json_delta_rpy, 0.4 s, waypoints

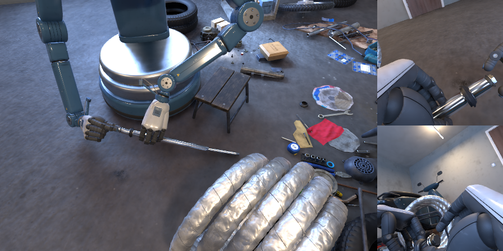R 448 -178 163, 31 93 -20, 71 -8 70, 18, tips 21 39 176, 22 94 178, 9 62 106, -14 57 94, -30 56 84. L 484 -49 126, -3 -36 -93, -96 26 -7, 21, tips 22 -45 177, 30 -88 178, 5 -87 178, -18 -87 172, -38 -85 155. Camera 1190 78 1002, -64 8 -77, 15 99 -3

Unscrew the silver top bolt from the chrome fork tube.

{"right": {"position": {"x": 2.5, "y": 5.9, "z": -1.5}, "rotation": {"roll": -0.1, "pitch": -0.1, "yaw": 1.8}, "thumb": {"thumb_x": -0.2, "thumb_y": 0.2, "thumb_z": 0.0}, "index": {"index_x": -0.2, "index_y": -1.3, "index_z": -0.7}, "middle": {"middle_x": -0.1, "middle_y": 0.0, "middle_z": 0.1}, "ring": {"ring_x": 0.0, "ring_y": 0.0, "ring_z": 0.1}, "little": {"little_x": 0.3, "little_y": 0.0, "little_z": 0.1}}, "left": {"position": {"x": -0.2, "y": -0.4, "z": 2.1}, "rotation": {"roll": 0.1, "pitch": 0.1, "yaw": -0.1}, "grip": 0.04, "thumb": {"thumb_x": 3.7, "thumb_y": -24.7, "thumb_z": -7.9}, "index": {"index_x": -0.5, "index_y": 11.6, "index_z": -3.7}, "middle": {"middle_x": 0.7, "middle_y": 5.7, "middle_z": -2.1}, "ring": {"ring_x": 1.0, "ring_y": 4.0, "ring_z": -0.7}, "little": {"little_x": 0.0, "little_y": 0.2, "little_z": 0.0}}}
